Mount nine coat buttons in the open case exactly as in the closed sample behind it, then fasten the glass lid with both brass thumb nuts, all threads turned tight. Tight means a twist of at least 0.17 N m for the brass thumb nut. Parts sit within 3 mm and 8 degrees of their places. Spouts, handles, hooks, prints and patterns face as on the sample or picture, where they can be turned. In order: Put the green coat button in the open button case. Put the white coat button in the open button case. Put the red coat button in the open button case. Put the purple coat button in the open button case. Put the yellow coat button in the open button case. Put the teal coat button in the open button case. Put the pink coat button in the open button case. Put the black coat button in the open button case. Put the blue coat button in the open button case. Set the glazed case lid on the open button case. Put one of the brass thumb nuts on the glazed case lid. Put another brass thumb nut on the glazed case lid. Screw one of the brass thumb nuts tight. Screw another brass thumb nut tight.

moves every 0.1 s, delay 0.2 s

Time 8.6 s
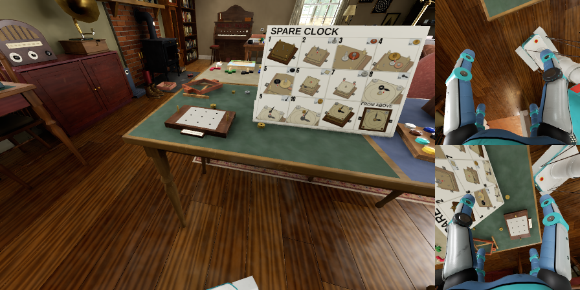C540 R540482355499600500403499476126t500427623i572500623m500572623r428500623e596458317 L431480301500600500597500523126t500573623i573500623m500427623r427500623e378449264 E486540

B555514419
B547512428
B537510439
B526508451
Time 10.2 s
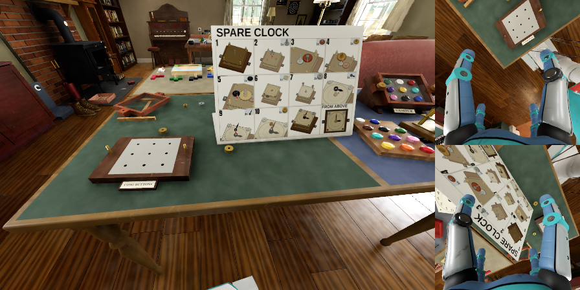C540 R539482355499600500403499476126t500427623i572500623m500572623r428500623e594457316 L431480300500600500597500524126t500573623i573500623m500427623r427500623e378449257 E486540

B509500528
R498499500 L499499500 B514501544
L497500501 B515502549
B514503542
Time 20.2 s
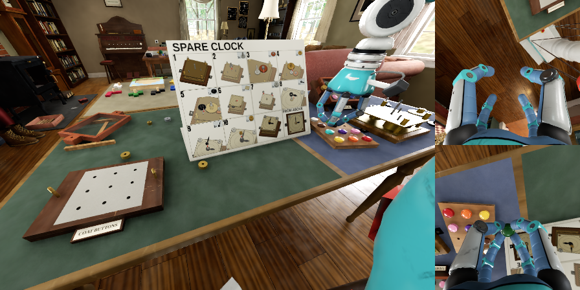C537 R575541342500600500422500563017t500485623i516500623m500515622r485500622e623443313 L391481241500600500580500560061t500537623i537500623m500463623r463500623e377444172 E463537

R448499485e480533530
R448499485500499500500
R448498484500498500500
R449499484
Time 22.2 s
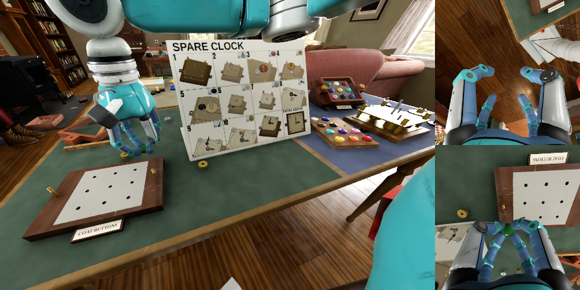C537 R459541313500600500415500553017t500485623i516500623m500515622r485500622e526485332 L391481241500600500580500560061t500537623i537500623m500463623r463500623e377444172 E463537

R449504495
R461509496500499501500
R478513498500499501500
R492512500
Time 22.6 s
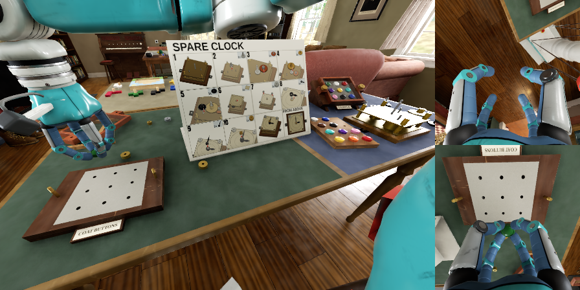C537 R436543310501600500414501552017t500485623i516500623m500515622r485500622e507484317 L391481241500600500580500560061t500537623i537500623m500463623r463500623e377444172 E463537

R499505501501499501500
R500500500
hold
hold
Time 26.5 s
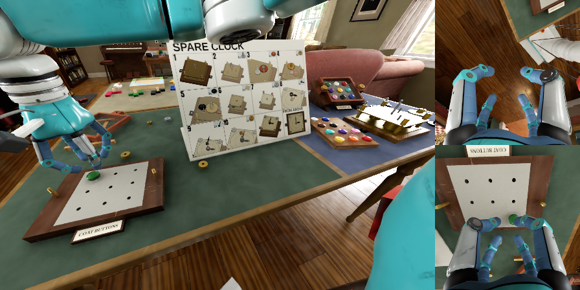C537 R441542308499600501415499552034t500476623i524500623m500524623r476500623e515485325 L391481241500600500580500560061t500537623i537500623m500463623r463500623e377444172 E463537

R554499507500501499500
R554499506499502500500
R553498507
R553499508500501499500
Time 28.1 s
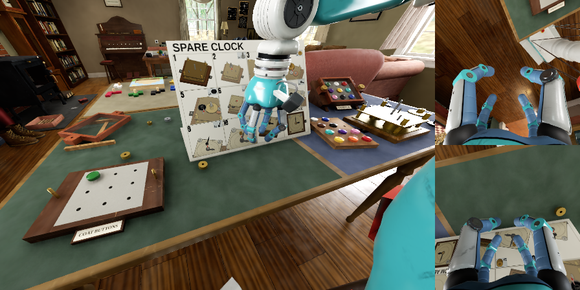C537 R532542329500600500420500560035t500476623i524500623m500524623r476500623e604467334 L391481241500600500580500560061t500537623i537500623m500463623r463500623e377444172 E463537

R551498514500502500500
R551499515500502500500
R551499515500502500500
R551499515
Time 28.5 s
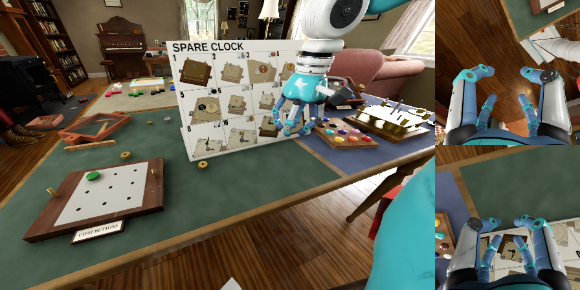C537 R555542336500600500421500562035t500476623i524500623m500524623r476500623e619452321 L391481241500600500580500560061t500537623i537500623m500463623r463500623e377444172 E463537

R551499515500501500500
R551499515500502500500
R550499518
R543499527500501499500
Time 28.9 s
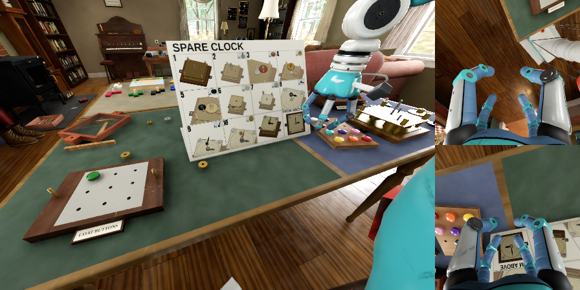C537 R577542342499600500423499563035t500476623i524500623m500524623r476500623e624440310 L391481241500600500580500560061t500537623i537500623m500463623r463500623e377444172 E463537

R533500538500501499500
R520502546500502500500
R509504550
R502512547500501500500
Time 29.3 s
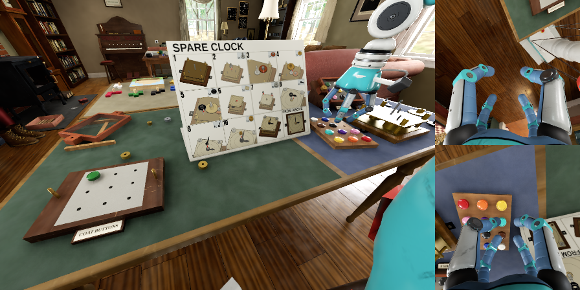C537 R594542356500600500424500565035t500476623i524500623m500524623r476500623e624442311 L391481241500600500580500560061t500537623i537500623m500463623r463500623e377444172 E463537

R499519541500501499500
R497519529
R497515517501501500500
R499507507501501500500
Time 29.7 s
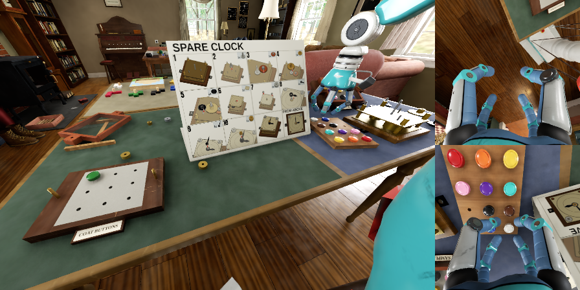C537 R594548375500600499426500567035t500476623i524500623m500524623r476500623e620456321 L391481241500600500580500560061t500537623i537500623m500463623r463500623e377444172 E463537

R500501501
hold
hold
R500504498
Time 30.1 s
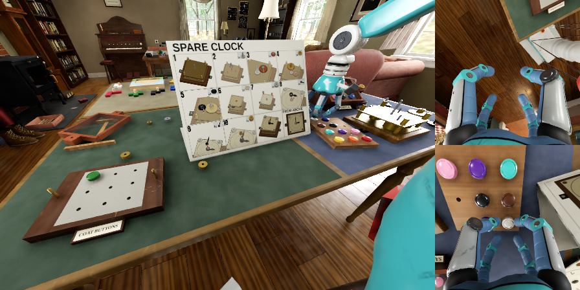C537 R594551378500600500426500567035t500476623i524500623m500524623r476500623e619458322 L391481241500600500580500560061t500537623i537500623m500463623r463500623e377444172 E463537

R500510497
R500512498
R500509499t500504500i496500500m500496500r503500500
R500505499t500505500i495500500r504500500e496501504
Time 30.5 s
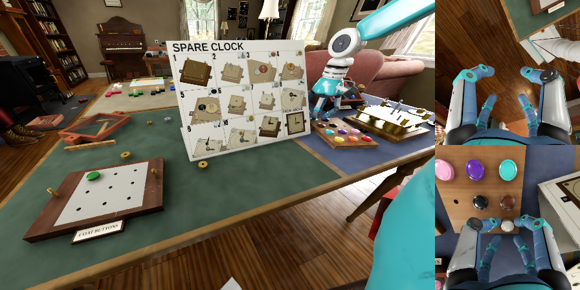C537 R594554377500600500426500567035t500476623i524500623m500524623r476500623e618460323 L391481241500600500580500560061t500537623i537500623m500463623r463500623e377444172 E463537

R501502499t500505500i495500500m500496500e498500502
R501500500t500505500i495500500m500496500r504500500e499500501
Rt500505500i495500500m500496500r504500500e500501500
Rt500505500i495500500m500496500r504500500
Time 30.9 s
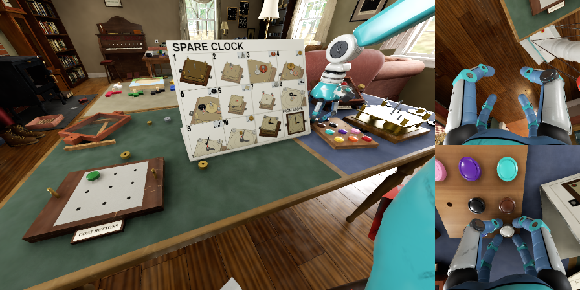C537 R594556377500600500426500567026t500481623i520500623m500520623r480500623e618460324 L391481241500600500580500560061t500537623i537500623m500463623r463500623e377444172 E463537

Rt500505500i495500500m500495500r504500500
R500499499t500503498i496500498m500496498r504500498
R501492499t500509495i487500493m500487494r513500494
R501482497500499500500t500515491i479500487m500478487r521500488
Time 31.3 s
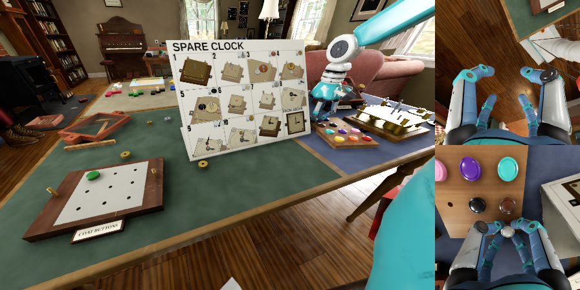C537 R594556377500600500426500567020t500485624i516500624m500518624r482500624e618460324 L391481241500600500580500560061t500537623i537500623m500463623r463500623e377444172 E463537

R502469488t500517490i477500485m500476486r523500486
R505463475500499500500i477500486m500477486
R504471461500498500500r522500487
R499483452i478500487
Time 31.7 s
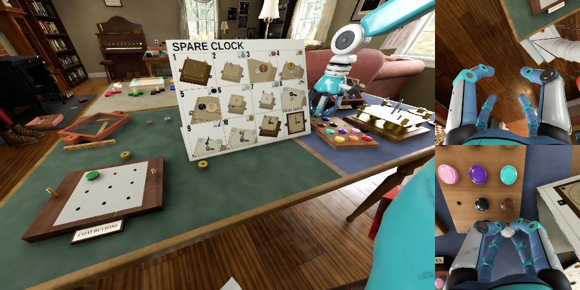C537 R594547374500600500425500567018t500486623i515500622m500517622r484500622e621450318 L391480241500600500580500560061t500537623i537500623m500463623r463500623e377444172 E463537

R491492449499499500500
R484496450499498500500
R471498460
R459499471500499501500
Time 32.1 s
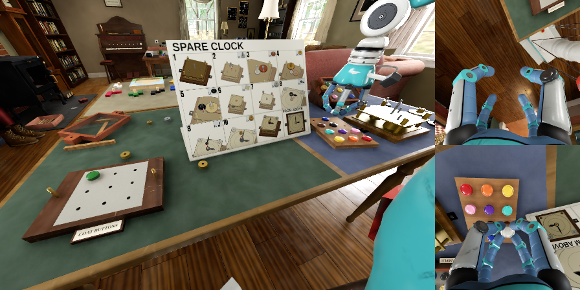C537 R592541354501600500424500565017t500486623i515500622m500517622r484500622e624438309 L391480241500600500580500560061t500537623i537500623m500463623r463500623e377444172 E463537

R451499479500498501500
R449499483
R449499484499499500500
R449499485500498500500
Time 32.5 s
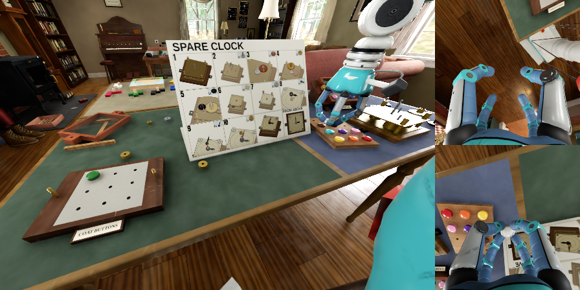C537 R574541341500600500422500563017t500486623i515500622m500517622r484500622e623443313 L391480241500600500580500560061t500537623i537500623m500463623r463500623e377444172 E463537

R448499485
R448498485500499500500e475534531
R449498485500498500500e468532531
R449499485
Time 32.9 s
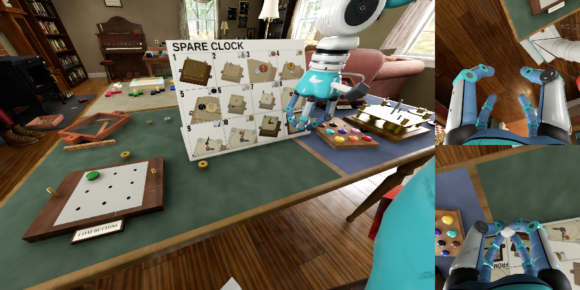C537 R551541335500600500421500561017t500486623i515500622m500517622r484500622e615458326 L391480241500600500580500560061t500537623i537500623m500463623r463500623e377444172 E463537

R449500484500499501500
R449499485500499501500
R449499485500498500500
R449499485500498500500
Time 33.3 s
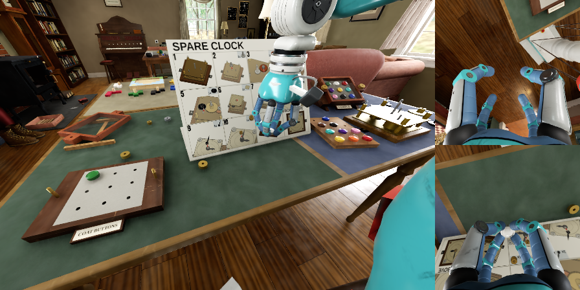C537 R529541328500600500420500559017t500486623i515500622m500517622r484500622e596472338 L391480241500600500580500560061t500537623i537500623m500463623r463500623e377444172 E463537

R449499484
R449498484500498501500
R449498485
R449499486501499500500e444508499
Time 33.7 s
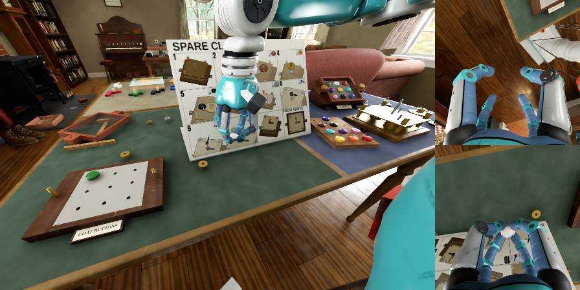C537 R506541321500600500418500558017t500486623i515500622m500517622r484500622e572482343 L391480241500600500580500560061t500537623i537500623m500463623r463500623e377444172 E463537

R448499487501498500500e444505495
R448499488e448504492
R448499490500499501500
R447498492500498501500
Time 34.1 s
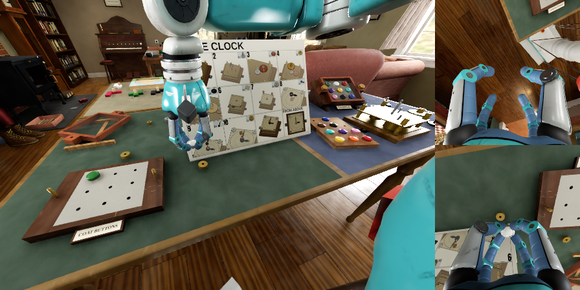C537 R483541315500600500417500555017t500486623i515500622m500517622r484500622e548485341 L391481241500600500580500560061t500537623i537500623m500463623r463500623e377444172 E463537

R447498493
R448500493
R451506493501498500500
R458512494
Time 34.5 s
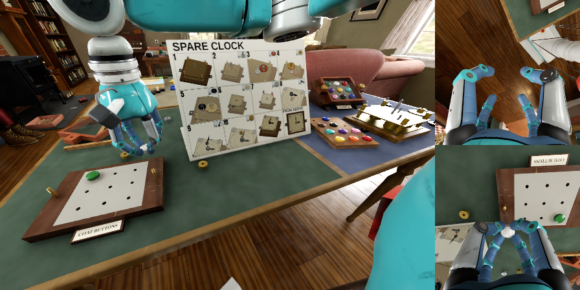C537 R460541312500600500416500554017t500486623i515500622m500517622r484500622e527485333 L391480241500600500580500560061t500537623i537500623m500463623r463500623e377444172 E463537

R474515496500499501500
R490515499500499501500
R498510500500499501500
hold
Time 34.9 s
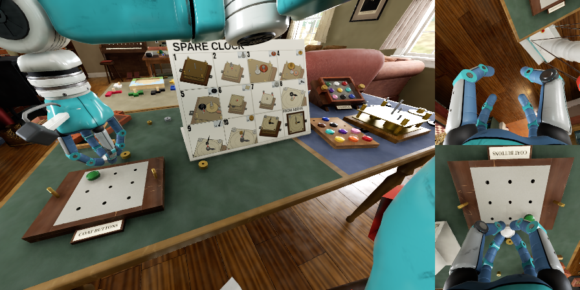C537 R445546310500600500414500552017t500486623i515500622m500517622r484500622e516487325 L391481241500600500580500560061t500537623i537500623m500463623r463500623e377444172 E463537

hold
hold
R502505499
R502512499
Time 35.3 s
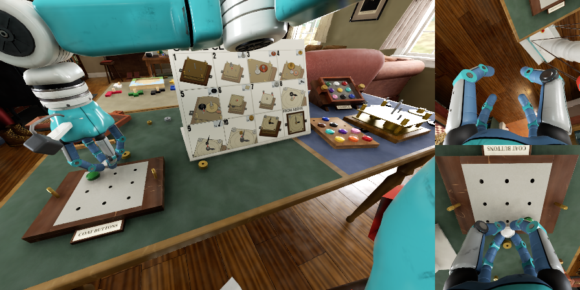C537 R444548310500600500414500551017t500486623i515500622m500517622r484500622e516488324 L391480241500600500580500560061t500537623i537500623m500463623r463500623e377444172 E463537

R501512499
R500509499
R500507499
R501505499
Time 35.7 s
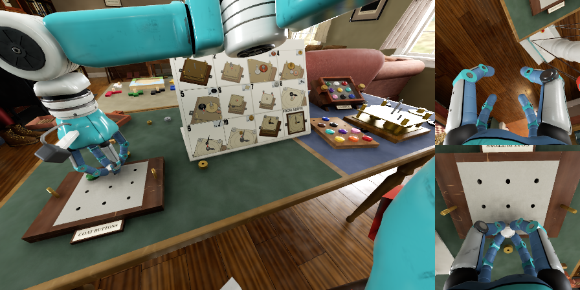C537 R445553310500600500414500551017t500486623i515500622m500517622r484500622e516491323 L391480241500600500580500560061t500537623i537500623m500463623r463500623e377444172 E463537

R501502499
hold
hold
R500499500t500512494i483500491m500482491r517500491
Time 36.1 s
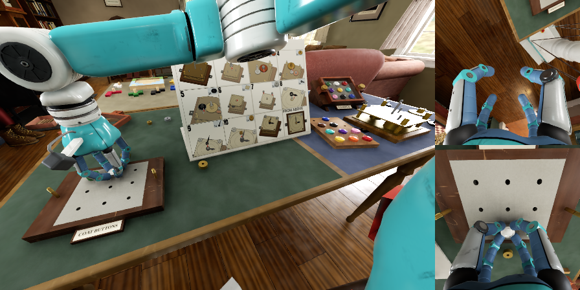C537 R445555309500600500414500551017t500486623i515500622m500517622r484500622e516492323 L391480241500600500580500560061t500537623i537500623m500463623r463500623e377444172 E463537

R500498500t500504498i494500497m500494497r506500497
Rt500499500i501500500m500501500r499500500
Rt500498500i502500500m500502500r498500500
Rt500497500i503500500m500503500r497500500
R501496500t500496500i504500500m500504500r496500500
R501489500t500493500i506500500m500506500r494500500
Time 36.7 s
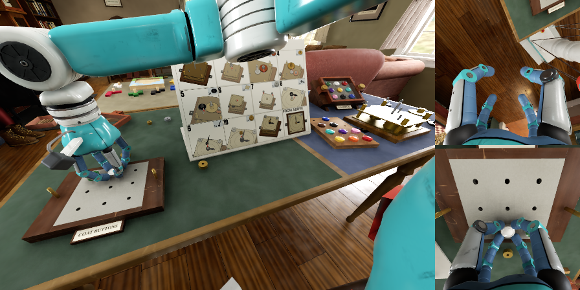C537 R445555309500600500414500551023t500483623i517500623m500519623r481500623e516491323 L391480241500600500580500560061t500537623i537500623m500463623r463500623e377444172 E463537

R502480500500501500500m500503500r496500500
R510471500500502500500m500502500e506484512
R521466502500502500500i502500500
R536475505500502500500
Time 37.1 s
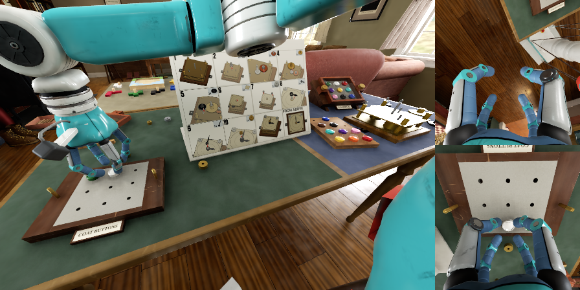C537 R447548310500600500415500552034t500477623i523500623m500524623r477500623e517488326 L391481241500600500580500560061t500537623i537500623m500463623r463500623e377444172 E463537

R548489506
R553497506500501499500
R553499506500502499500
R553499506
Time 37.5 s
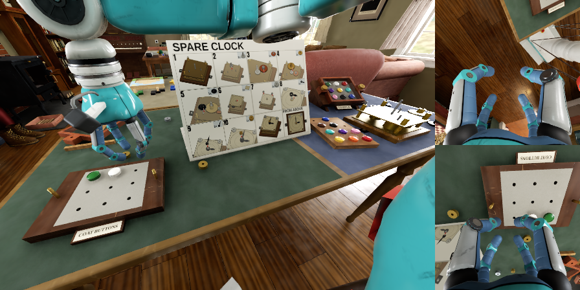C537 R465541312499600500416499554034t500476623i524500623m500524623r476500623e534486336 L391481241500600500580500560061t500537623i537500623m500463623r463500623e377444172 E463537

R553498507499502500500
R553498508
R552499509500501499500
R552499510500501499500
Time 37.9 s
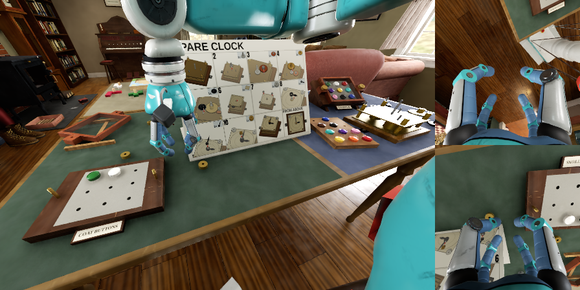C537 R488541316499600500417499556034t500476623i524500623m500524623r476500623e556485342 L391481241500600500580500560061t500537623i537500623m500463623r463500623e377444172 E463537

R552499511500502500500e554485500
R552499511500502500500
R551499510
R551498510499501499500
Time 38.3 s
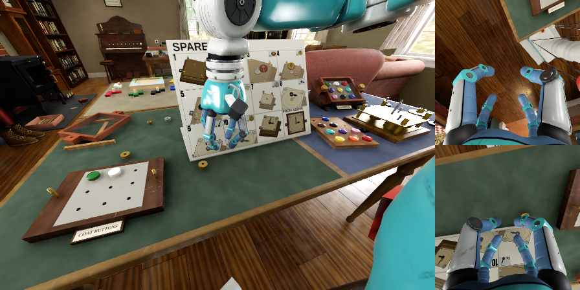C537 R511541321499600500419499558034t500476623i524500623m500524623r476500623e580479342 L391480241500600500580500560061t500537623i537500623m500463623r463500623e377444172 E463537

R552498511499502499500
R552499511500502500500
R551499511500502500500
R551499511
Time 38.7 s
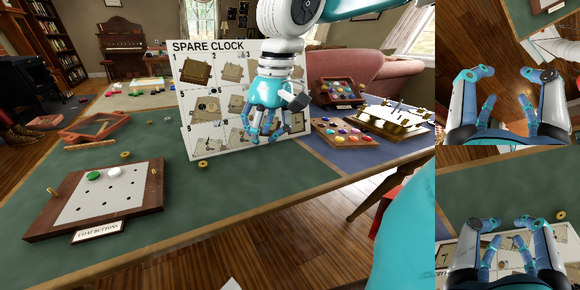C537 R533541326500600500420500560034t500476623i524500623m500524623r476500623e603469334 L391480241500600500580500560061t500537623i537500623m500463623r463500623e377444172 E463537

R551499511500502500500
R552499511
R552499511500502500500
R551499511
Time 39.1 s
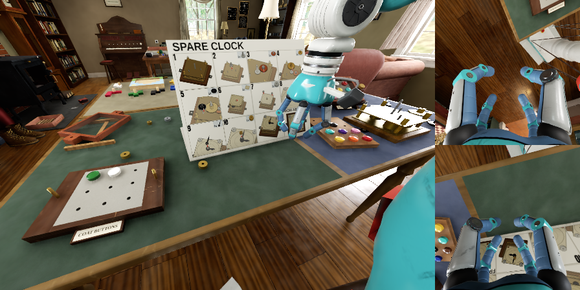C537 R556541331500600500422500562034t500476623i524500623m500524623r476500623e619453321 L391480241500600500580500560061t500537623i537500623m500463623r463500623e377444172 E463537

R551499511500502500500
R552499512
R552499512500502500500
R551499511
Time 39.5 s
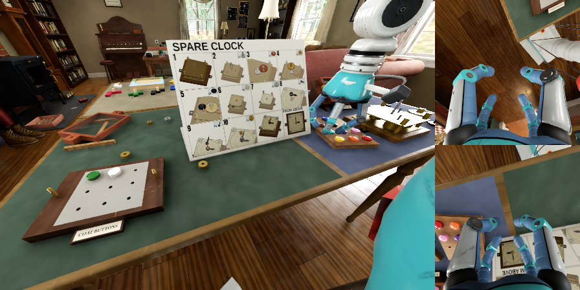C537 R579541336499600500423500564034t500476623i524500623m500524623r476500623e624438309 L391480241500600500580500560061t500537623i537500623m500463623r463500623e377444172 E463537

R551499511500501499500
R552499511500501499500
R550501511500502500500
R545509510
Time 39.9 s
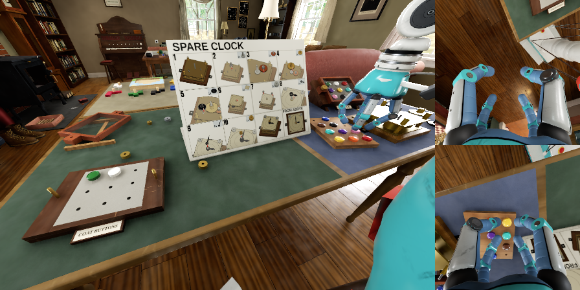C537 R601541341500600500425500566034t500476623i524500623m500524623r476500623e624431302 L391480241500600500580500560061t500537623i537500623m500463623r463500623e377444172 E463537

R537518508500501500500
R522521504500501500500
R508518501500501499500
R502510500500501499500
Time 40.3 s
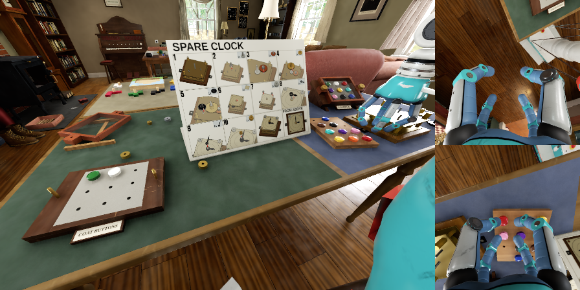C537 R617548345499600500426499568034t500476623i524500623m500524623r476500623e625434304 L391480241500600500580500560061t500537623i537500623m500463623r463500623e377444172 E463537

hold
hold
hold
R500505501
R501511503
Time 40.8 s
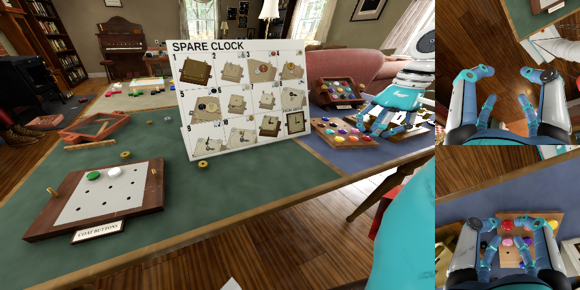C537 R617551345500600500427500568034t500476623i524500623m500524623r476500623e625437306 L391480241500600500580500560061t500537623i537500623m500463623r463500623e377444172 E463537

R501513502
R500510500t500504500i497500500m500496500r503500500
R500505499i496500500r504500500
R501501500t500505500m500496500
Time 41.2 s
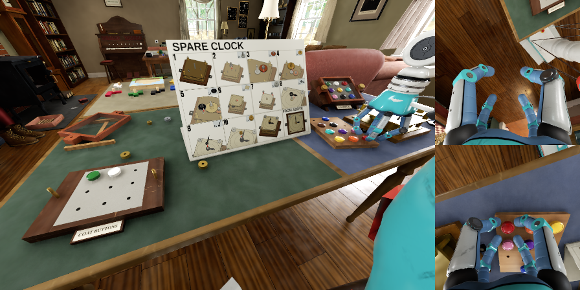C537 R617556346500600500427500568034t500476623i524500623m500524623r476500623e625441309 L391480241500600500580500560061t500537623i537500623m500463623r463500623e377444172 E463537

Rt500505500i496500500m500496500r504500500
Rt500504500i496500500m500496500r504500500
Rt500505500i496500500m500496500r504500500
R500500499t500505500i496500500m500496500r504500500
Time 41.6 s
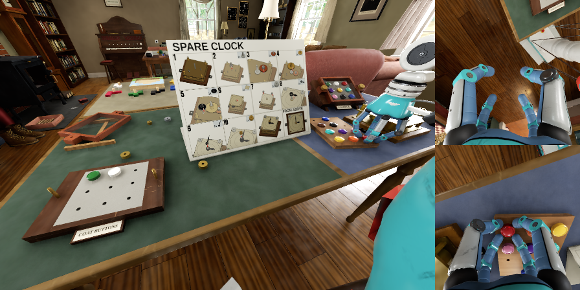C537 R617557346500600500427500568024t500483623i519500623m500519623r481500623e625441309 L391480241500600500580500560061t500537623i537500623m500463623r463500623e377444172 E463537

R500499499t500499500i498500500m500501500r504500500
R500491499t500504497i494500497m500494497r505500497
R499481500500499500500t500510494i485500492m500484492r514500492
R493468499500498500500t500517491i477500487m500476487r521500487
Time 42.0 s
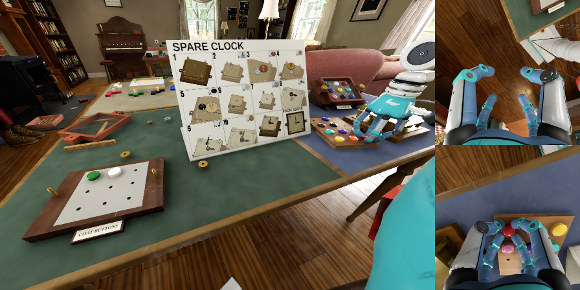C537 R617556346500600500427500568022t500484624i518500624m500519623r483500624e625440308 L391480241500600500580500560061t500537623i537500623m500463623r463500623e377444172 E463537

R485462496500498500500t500516491i477500486m500476486r522500487e501478481
R470471493500498500500m500477487
R456485489500498501500i478500487
R450494488499498500500
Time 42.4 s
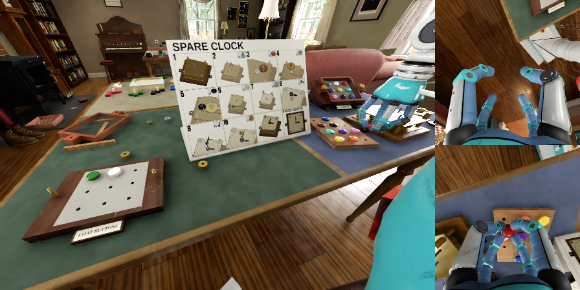C537 R613543345500600501425500566018t500486622i516500622m500517622r485500622e625432302 L391481241500600500580500560061t500537623i537500623m500463623r463500623e377444172 E463537

R448498488500498500500
R448499487
R448499487500499501500
R448499488500498501500
